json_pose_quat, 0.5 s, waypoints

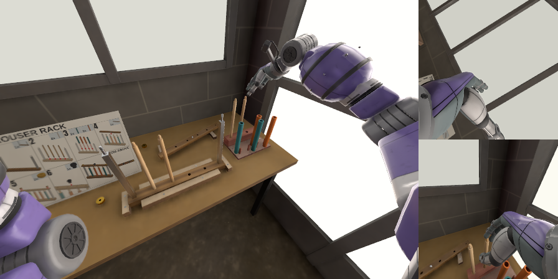R 612 -458 333, 32 36 -88, 74 -67 0, 34, tips 15 22 125, 24 71 126, 6 71 125, -10 40 66. L 563 156 589, 75 -65 9, -65 -76 0, 96, tips 15 12 123, 21 -106 124, 4 -106 125, -13 -107 122. Base. Head -27 40. Camera 164 -38 558, 68 -34 -65, -45 -89 0
{"right": {"position": [0.612, -0.458, 0.333], "rotation": [0.100, -0.884, -0.396, -0.229], "gripper": 0.034, "thumb": [0.015, 0.022, 0.125], "index": [0.024, 0.071, 0.126], "middle": [0.006, 0.071, 0.125], "ring": [-0.010, 0.040, 0.066]}, "left": {"position": [0.563, 0.156, 0.589], "rotation": [0.257, 0.632, -0.236, 0.692], "gripper": 0.096, "thumb": [0.015, 0.012, 0.123], "index": [0.021, -0.106, 0.124], "middle": [0.004, -0.106, 0.125], "ring": [-0.013, -0.107, 0.122]}, "base": [0.000, 0.000, 0.000], "head": [-0.467, 0.702]}

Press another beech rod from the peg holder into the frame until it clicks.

{"right": {"position": [0.636, -0.514, 0.264], "rotation": [0.090, -0.904, -0.343, -0.239], "ring": [-0.010, 0.040, 0.065]}}
